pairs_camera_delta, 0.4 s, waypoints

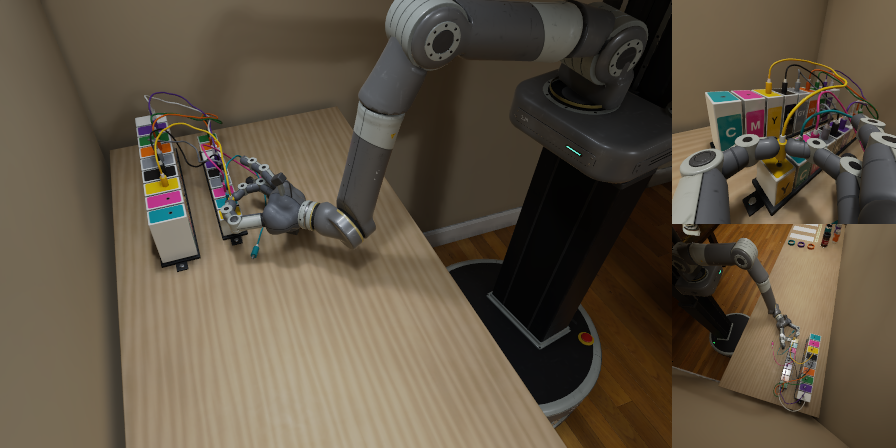R -229 -54 1085, -93 -19 31, 35 -69 63, 5, tips 0 -17 157, 30 96 176, 0 11 159, -30 95 176. Base. Camera 813, 0 -71 -70

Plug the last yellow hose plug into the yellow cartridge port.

position x=+0 y=+8 z=+8 grip=-5 thumb thumb_x=+0 thumb_y=+20 thumb_z=-13 index index_x=+0 index_y=+0 index_z=+0 middle middle_x=+0 middle_y=-31 middle_z=-24 ring ring_x=+0 ring_y=+0 ring_z=+0 | base forward=+0 left=+0 turn_left=+0.0
